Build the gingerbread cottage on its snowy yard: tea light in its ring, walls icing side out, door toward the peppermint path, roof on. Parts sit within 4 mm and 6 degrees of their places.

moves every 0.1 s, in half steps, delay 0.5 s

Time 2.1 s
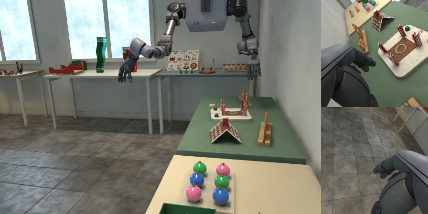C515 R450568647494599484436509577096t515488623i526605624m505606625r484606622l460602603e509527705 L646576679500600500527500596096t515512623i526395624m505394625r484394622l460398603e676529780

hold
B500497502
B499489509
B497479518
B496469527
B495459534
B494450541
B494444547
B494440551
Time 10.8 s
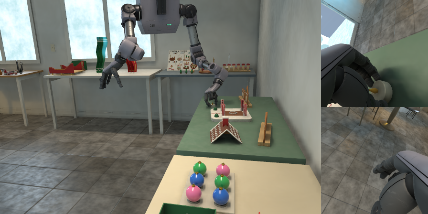C515 R435568606503599483407509535096t515488623i526605624m505606625r484606622l460602603e458527686 L587622691511595473593500536032t515480624i522432625m505434626r489460566l473462559e575551781

L500470500r500500497l500500498
L500470500m500503499l500499498
L500476500t502489498i499507498r500499497l500499498
hold
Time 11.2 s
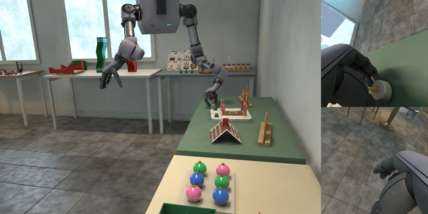C515 R435568606503599483407509535096t515488623i526605624m505606625r484606622l460602603e458527686 L587621691511596473593500537030t514478624i522433625m505433625r489460562l473462556e576551781

Lr500499498l500499498
hold
hold
L502472493500496500500t501490498r500499499l500499499
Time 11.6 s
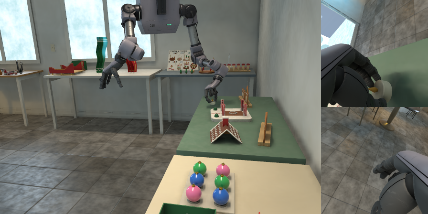C515 R435568606503599483407509535096t515488623i526605624m505606625r484606622l460602603e458527686 L587615691511595473593499537029t514477624i522432626m505435624r489460559l473462554e576550783

L504446483500490500500
L517442452500476500500
L528446417500462500500
L532454398497452500500
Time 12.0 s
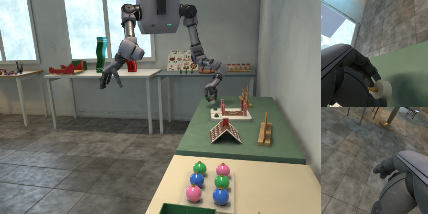C515 R435568606503599483407509535096t515488623i526605624m505606625r484606622l460602603e458527686 L587614691511595473593500537029t515477624i522432626m505435624r488459557l472461551e577550783

L536462390497444500500
L536472390499440498500t501487498i499509498m500504500r500499500
L538478386497438497500t501486497m500504499
L536490387497440497500t502485497i499510497m500505499
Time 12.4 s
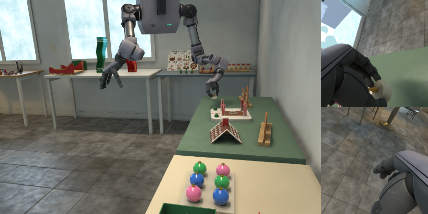C515 R435568606503599483407509535096t515488623i526605624m505606625r484606622l460602603e458527686 L590604684515596474587500549029t515477624i522432626m505435624r488458556l472460551e577550782

L535504388497442497500t502486497
L531528399499450496500
L524550423499464496500
L512564459497478497500
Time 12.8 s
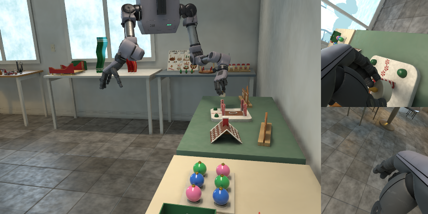C515 R435568606503599483407509535096t515488623i526605624m505606625r484606622l460602603e458527686 L600595657525595483555500584028t514477624i522432626m505435625r488457556l472460551e570550757

L503562487499488498500
L497550503
L498530501
L501514502t502488498i499509498m500503499
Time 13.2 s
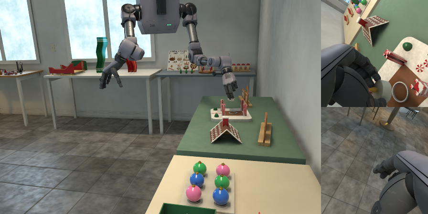C515 R435568605503599483407509535096t515488623i526605624m505606625r484606622l460602603e458527686 L607601636531595493521500598028t514477624i522433625m505435625r488457556l472460551e567543735

L501506502t502490498i499508498m500502499
hold
hold
hold
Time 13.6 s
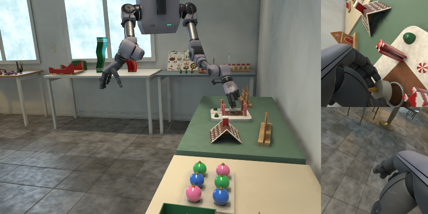C515 R435568606503599483407509535096t515488623i526605624m505606625r484606622l460602603e458527686 L607611635532595495515501599028t514477624i522433625m505435625r488457556l472460551e567541731

L500510503497500497500
L499518506493500495500
L499520506
L501518502
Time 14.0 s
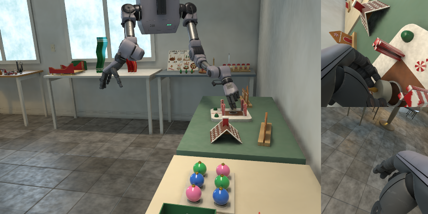C515 R435568606503599483407509535096t515488623i526605624m505606625r484606622l460602603e458527686 L607612635532595495515501599028t515477624i522432626m505435625r488457556l472460551e567540731

L502512499
L500510500
L498508501
L500506500
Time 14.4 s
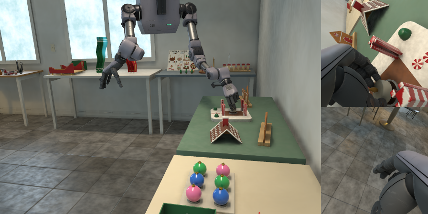C515 R435568606503599483407509535096t515488623i526605624m505606625r484606622l460602603e458527686 L607614636534594492515503599028t515477624i522432626m505435625r488457556l472460551e567541732

Lt502487498i499509498
Lt502485497m500503500
Lt502484497
hold
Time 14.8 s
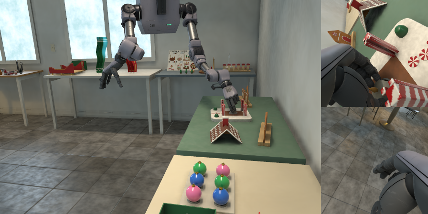C515 R435568606503599483407509535096t515488623i526605624m505606625r484606622l460602603e458527686 L607617635534594491515503599028t515478624i522433625m505436624r488457556l472460551e567540731

L500506503i499510497
L498508504500500503500t501485497
L499510506
hold
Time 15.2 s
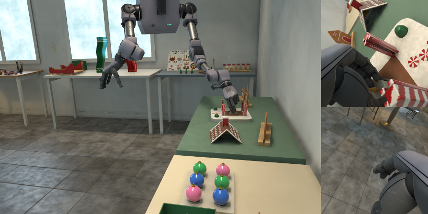C515 R435568606503599483407509535096t515488623i526605624m505606625r484606622l460602603e458527686 L607617635534594491515504599028t515478624i522433626m505436625r488457556l472460551e567540730

L499512506503500503500
hold
hold
hold
Lt501492499i500505499m500501500
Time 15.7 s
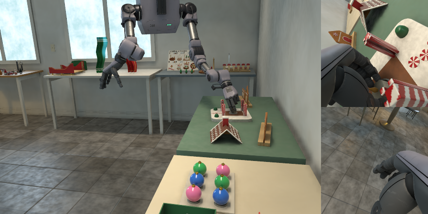C515 R436568605503599483407509535096t515488623i526605624m505606625r484606622l460602603e458527686 L607617635533594490515505599028t515478624i522433625m505436625r488457556l472460551e567540731

Lt500501500i500501500m500501500
Li500499500m500499500
Li500499500
Lt500499500i500498500m500498501
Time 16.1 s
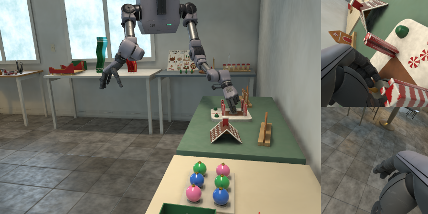C515 R436568605503599483407509535096t515488623i526605624m505606625r484606622l460602603e458527686 L608617635533594490515505599028t514478625i522434625m505436624r488457556l472460551e568540731

Lt500501500m500497501
Lt500504500i500495500m500493502
Lt501507499i501491500m500487501r500502504l500501504
Lt501505500i501491500m500488501r500501505l501503505
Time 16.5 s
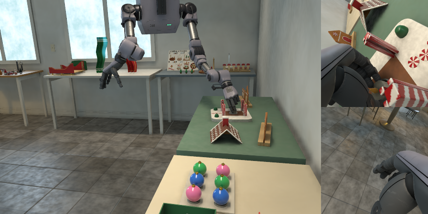C515 R436568605503599483407509535096t515488623i526605624m505606625r484606622l460602603e458527686 L608617635533594490515505599031t514480625i522433625m505436623r488457556l472460551e568540731

Lt501501500i501493500m500494500r500501505l501502506
Lt500498500i500498500r500501505l500501505
Lr500501505
L500496500i500501500m500501500r500501504l500500502
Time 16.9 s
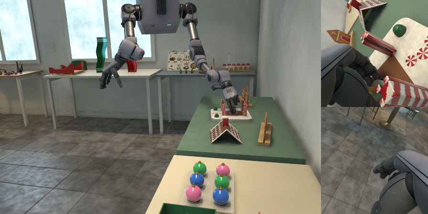C515 R435568606503599483407509535096t515488623i526605624m505606625r484606622l460602603e458527686 L607618636532594491515504599041t514484625i523428625m505428625r488457557l472460552e568540730

L500492500
L499480498
L499462498
L503450513500504500500
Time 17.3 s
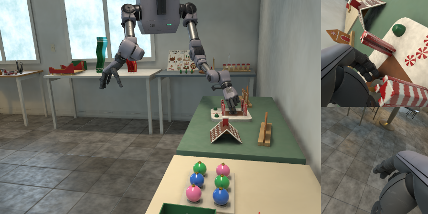C515 R435568606503599483407509535096t515488623i526605624m505606625r484606622l460602603e458527686 L607618636532594491515504599048t515485624i523422625m505422625r489459563l473462558e568540730

L509450536500514500500
L519458570500526500500
L526470600498540501500
L527480618498548501500
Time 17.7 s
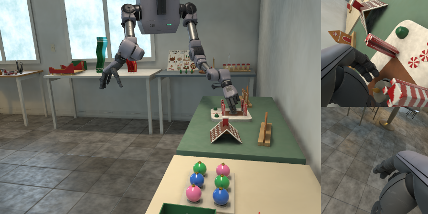C515 R435568606503599483407509535096t515488623i526605624m505606625r484606622l460602603e458527686 L607615635532594491515504599047t515484624i523422625m505423625r489460566l473462559e567541731

L530482624500554503500
L530484615500554503500
L535486614500556503500
L536490613500556503500
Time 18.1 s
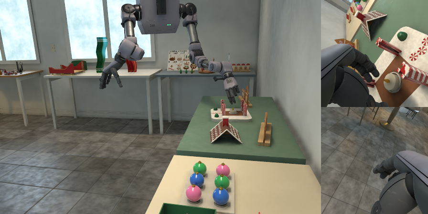C515 R435568605503599483407509535096t515488623i526605624m505606625r484606622l460602603e458527686 L610604649530594485533504594046t515484624i523422625m505423625r489460566l473462559e572548750

L542490608501554504500
L551492606501556504500
L561492605501556504500
L570494603500556503500
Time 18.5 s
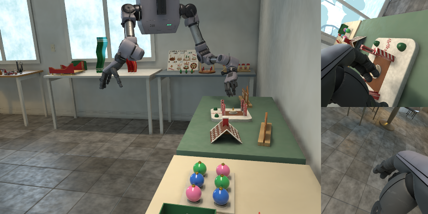C515 R435568606503599484407509535096t515488623i526605624m505606625r484606622l460602603e458527686 L616600671523594475564505577046t515484624i523422625m505423625r489460566l473462559e587548771

L579496598500554503500
L588498596501554504500
L592500592501552502500
L579508580501544502500
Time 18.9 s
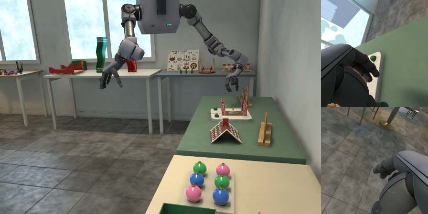C515 R435568606503599484407509535096t515488623i526605624m505606625r484606622l460602603e458527686 L624598695509594468590506543046t515484624i523422625m505423625r489460566l473462559e610534788

L558516561501530502500
L535520536503516500500
L516520516503508500500
L505516503502502499500
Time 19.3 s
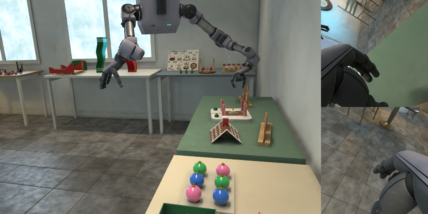C515 R435568606503599483407509535096t515488623i526605624m505606625r484606622l460602603e458527686 L641598716493594467600508503046t515484624i523422625m505423625r489460566l473462559e624521789

hold
hold
L500500500
hold
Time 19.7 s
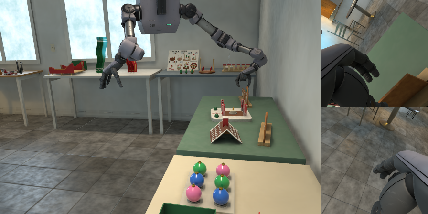C515 R435568606503599483407509535096t515488623i526605624m505606625r484606622l460602603e458527686 L651601728486594469598509483046t515484624i523422625m505423625r489460566l473462559e625521780

L502502499t500497500i500504500m500503500
L502506496t500493500i499507500m500507500
L501510494t500490500i499510500m500510500
L500514497t500489500i499511500m500511500
L500518500t500491500i499506500m500505500
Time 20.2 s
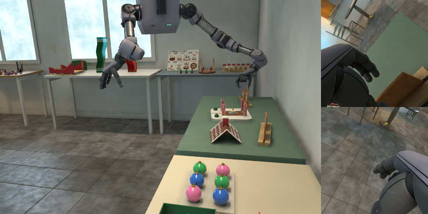C515 R435568606503599483407509535096t515488623i526605624m505606625r484606622l460602603e458527686 L651602728486594470598509483046t515484624i523422625m505423625r489460566l473462559e624522777

L500522500t500497500i500505500m500505500
L500522500t500497500
L500516500t500498499i500503499m500502499
L500510500500500500500t500499500i500501500m500501500
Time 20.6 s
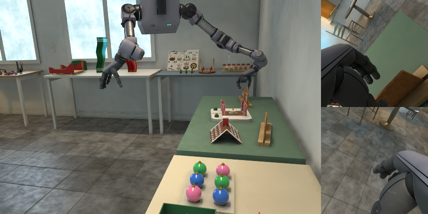C515 R435568606503599483407509535096t515488623i526605624m505606625r484606622l460602603e458527686 L651603727486594470598509483034t515478624i523429626m505429625r489460566l473462559e624523775

L502506499t500499500i500501500
Lt500495499i500503500m500503500r500500499l500500499
Lt500500501i500499500m500501500r500501500l500500501
Lt500501500i500499500
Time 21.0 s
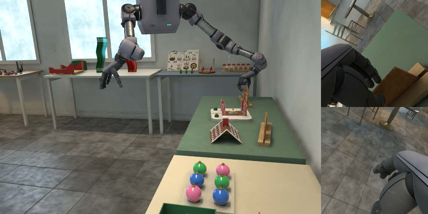C515 R435568606503599483407509535096t515488623i526605624m505606625r484606622l460602603e458527686 L651608727486594470598509483019t515471624i522437626m505437625r489460566l473462559e622525770

Lm500499500r500500501l500500501
hold
Lt500496500i500504500m500503500
Li500505500m500504500
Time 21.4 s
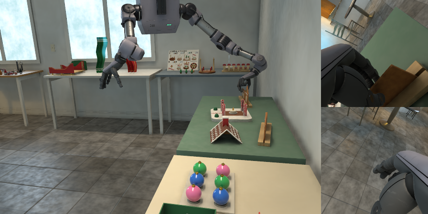C515 R435568606503599483407509535096t515488623i526605624m505606625r484606622l460602603e458527686 L651609727486594470598509483013t515467624i522440625m505439625r489460565l473462559e622525767

Lt500496500i500505500m500504500
Lt500496500i499506500m500504500
Lt500496500i499505500m500504500
Li499506499m500504500
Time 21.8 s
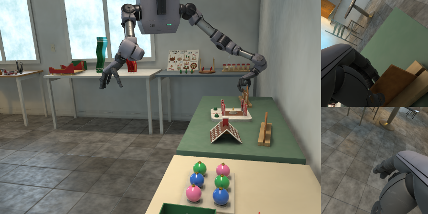C515 R435568606503599483407509535096t515488623i526605624m505606625r484606622l460602603e458527686 L651609727486594470598509483016t515469624i522438625m505438625r489460566l473462560e622525767

Lt500501500i500501499m500505500
Lt500499500i500502500m500501500
Lt501488496i499506498m500503498r500500499l500500498
Lt503476491i499512495m500507495r500500497
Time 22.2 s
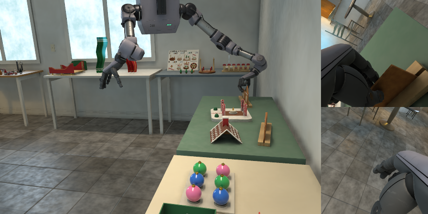C515 R435568606503599483407509535096t515488623i526605624m505606625r484606622l460602603e458527686 L651609727486594470598509483004t515463624i521445626m505444625r489460566l473462560e622525767

Lt504471487i499515493m500511493l500500497
Lr500500497
L500496500i499516493m500512494r500500497l500500498
L500490500l500500498
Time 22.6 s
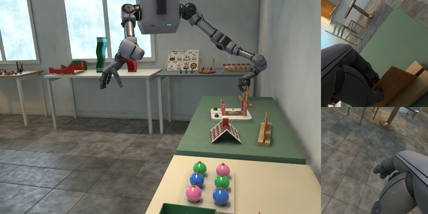C515 R435568606503599483407509535096t515488623i526605624m505606625r484606622l460602603e458527686 L652609727486594470598509483002t515463625i521447626m505446625r489460566l473462560e622525768

L501480502r500500497l500500498
L501470502
L500464500r500499497l500499498
L500464500
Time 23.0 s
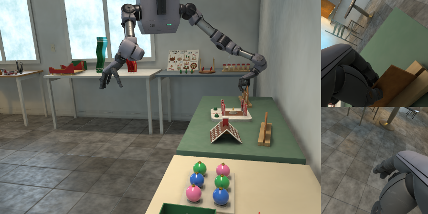C515 R435568606503599483407509535096t515488623i526605624m505606625r484606622l460602603e458527686 L651609727486594470598509483000t515461624i521447625m505447624r489460562l473462557e622525768

L498476501
L498488501r500499498l500499498
hold
hold
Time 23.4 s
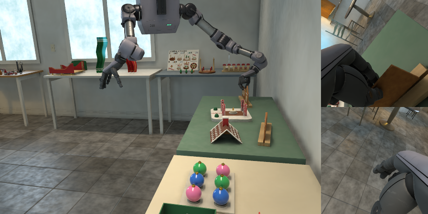C515 R435568606503599483407509535096t515488623i526605624m505606625r484606622l460602603e458527686 L652604727486594470598509483000t515461624i521447625m505447625r489460559l473462555e623524773

hold
Lm500511494r500499499l500499499
L499498498
L492482494500496500500
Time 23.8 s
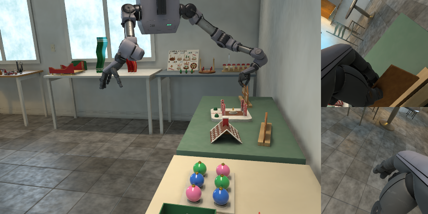C515 R435568606503599483407509535096t515488623i526605624m505606625r484606622l460602603e458527686 L651600727486594470598509483000t515461624i521447625m505447625r488458557l473461552e625521779

L479468487500492500500
L448468468500482500500
L417474450498472501500
L400478442497466503500
L398480439496464501500
L399482438497462500500
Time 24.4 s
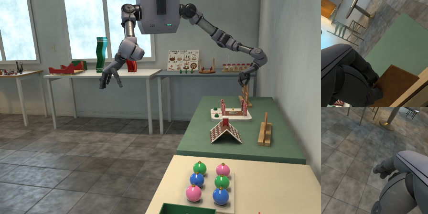C515 R435568605503599483407509535096t515488623i526605624m505606625r484606622l460602603e458527686 L650598726486594470598509484000t515461624i521447625m505447625r488457555l472460551e626520781

L401484437497460500500
L406486437496460501500
L412486435496462501500
L423486429497462500500
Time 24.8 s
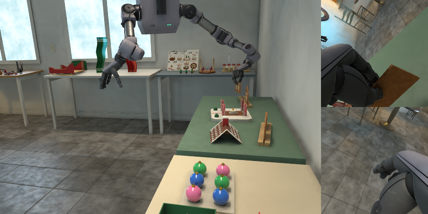C515 R435568606503599483407509535096t515488623i526605624m505606625r484606622l460602603e458527686 L632592715494594467599508506000t515461624i521447625m505447625r488457555l472460551e626515796

L432486421497462500500
L440486415497460500500
L450488409497460497500
L463488393497458497500
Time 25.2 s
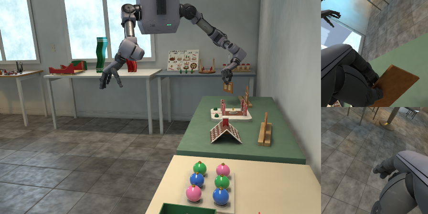C515 R435568606503599483407509535096t515488623i526605624m505606625r484606622l460602603e458527686 L614589703503594466595508531000t515461624i521447625m505447625r488457555l472460551e620522800

L478488386499458498500
L499490386500460497500
L511492385500460497500
L519494385499460496500
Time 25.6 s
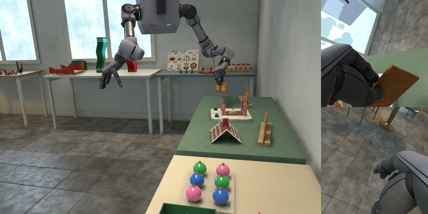C515 R435568606503599483407509535096t515488623i526605624m505606625r484606622l460602603e458527686 L599586687513593467582509557000t515461624i521447625m505447625r488457555l472460551e596542793

L526496385499460496500
L529496385500464497500
L532496391500468497500
L526498409499474496500
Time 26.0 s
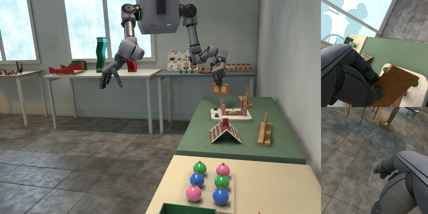C515 R435568606503599483407509535096t515488623i526605624m505606625r484606622l460602603e458527686 L595584663523593472560509579000t515461624i521447625m505447625r488457555l472460551e570552767

L519502435499482496500
L510512468500490497500
L506516492
L503514500
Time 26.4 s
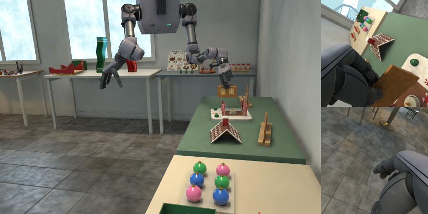C515 R435568606503599483407509535096t515488623i526605624m505606625r484606622l460602603e458527686 L601582635532593481532508594000t515461624i521447625m505447625r488457555l472460551e563544736

L503508500
hold
hold
hold
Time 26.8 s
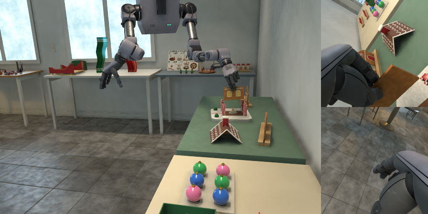C515 R435568605503599483407509535096t515488623i526605624m505606625r484606622l460602603e458527686 L604583623536592485521508598000t515461624i521447626m505447625r488457555l472460551e564539728

L503504500
L503508500
L503508500
L500506500
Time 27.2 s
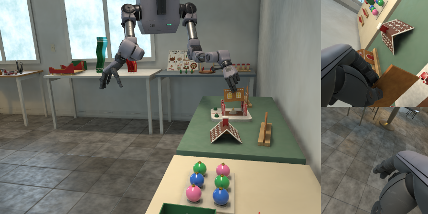C515 R435568606503599483407509535096t515488623i526605624m505606625r484606622l460602603e458527686 L604585623536592485521508598000t515461624i521447625m505447625r488457555l472460551e564539728

L500506500t504474488i499517492
L500508500
L500510500
L500508500
L497508500
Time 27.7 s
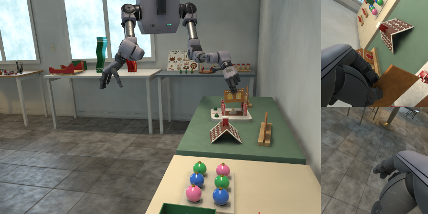C515 R435568606503599483407509535096t515488623i526605624m505606625r484606622l460602603e458527686 L605586623536592485521507598000t515461624i521447625m505447625r488457555l472460551e564539728

L497508500
L497508500
L498508501
L500510500500500503500
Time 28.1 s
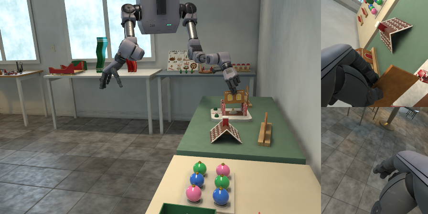C515 R435568606503599483407509535096t515488623i526605624m505606625r484606622l460602603e458527686 L605588623536592485521508598000t515461624i521447625m505447625r488457555l472460551e564539728

L503512500499500506500
L504506499
L502502499501500502500
hold
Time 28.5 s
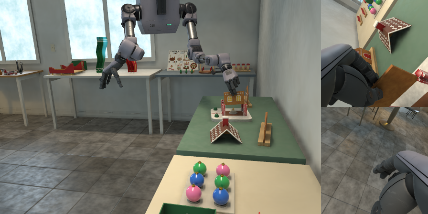C515 R435568606503599483407509535096t515488623i526605624m505606625r484606622l460602603e458527686 L604589623536592485521508598000t515461624i521447625m505447625r488457555l472460551e564539727

hold
L503512500502500506500
L506524498502500512500
L506534498
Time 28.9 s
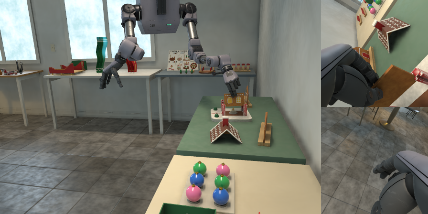C515 R435568606503599483407509535096t515488623i526605624m505606625r484606622l460602603e458527686 L605592623534593485520508598000t515461624i521447625m505447625r488457555l472460551e565538727

L503544500
L500542500501500502500
L500534500
L500524500
